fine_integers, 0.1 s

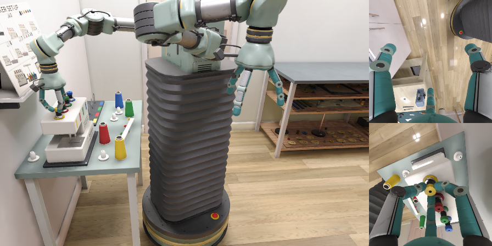R 611 -8 254, 0 0 -100, 32 -95 0, 19, tips 0 -18 146, 16 8 146, -14 10 146. L 163 587 442, 0 0 -100, 0 -100 0, 142, tips 0 82 147, 71 -41 147, -71 -41 147. Base. Camera 615 1070 698, -42 -78 -46, -89 46 3
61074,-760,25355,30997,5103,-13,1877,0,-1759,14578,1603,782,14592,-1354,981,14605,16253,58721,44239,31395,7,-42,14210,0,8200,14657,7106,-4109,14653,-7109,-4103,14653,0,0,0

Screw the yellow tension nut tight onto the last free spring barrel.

61049,-692,25412,31379,1287,-33,373,0,-604,14021,-97,182,13792,46,-219,13705,16258,58735,44262,31407,0,-48,14210,0,8202,14656,7108,-4110,14652,-7111,-4104,14652,1,4,3
